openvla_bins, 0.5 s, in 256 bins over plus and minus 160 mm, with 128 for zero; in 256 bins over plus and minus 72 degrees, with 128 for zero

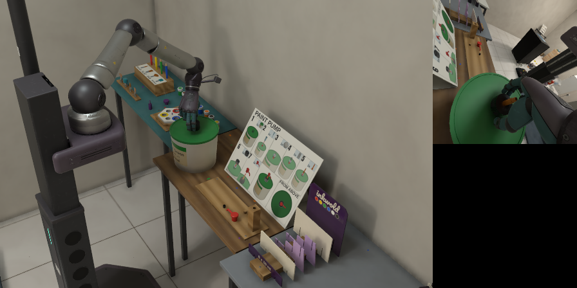R -94 -84 2280, 1 82 58, -20 57 -80, 57, tips 14 11 124, 24 83 126, 7 83 125, -10 42 60, -21 39 54. Base. Camera 1439, 0 -82 -58

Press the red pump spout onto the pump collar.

128 123 124 128 128 128 149 128 128 128 128 127 128 127 127 128 128 127 132 128 128 130 128 128 128
